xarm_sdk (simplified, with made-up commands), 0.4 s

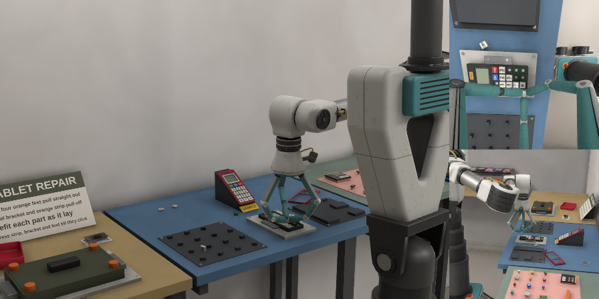R 398 -68 14, 0 0 -100, -85 52 0, 9, tips 0 -10 167, 10 5 168, -10 5 168. Base. Camera -651 942 608, 76 -59 -26, -62 -79 -1
arm.set_servo_cartesian([397.7, -68.2, 14.1, 179.9, 0.2, -121.6])
arm.set_gripper_position(43)
arm.move_thumb(0.0, -10.1, 167.2)
arm.move_index(9.7, 5.4, 167.7)
arm.move_middle(-10.1, 5.4, 167.6)
base.move(0.0, 0.0, 0.0)

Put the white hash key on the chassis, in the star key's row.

arm.set_servo_cartesian([398.3, -109.5, 3.5, 179.8, 0.2, -123.5])
arm.set_gripper_position(24)
arm.move_thumb(0.0, -9.2, 167.3)
arm.move_index(7.0, 4.1, 166.0)
arm.move_middle(-8.2, 4.3, 166.4)
base.move(-0.1, 0.1, 0.0)
